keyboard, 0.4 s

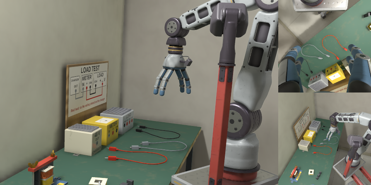R 146 195 1328, 0 100 0, -79 0 -61, 126, tips 18 -72 147, 18 72 147, -18 72 147, -18 -72 147. Base. Camera 492, 1 16 99, 100 -6 0

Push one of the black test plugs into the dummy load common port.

> a11 f16 w45 q2 x27 thumb 0 11 0 index 0 -14 0 middle 0 -14 0 ring 0 14 0
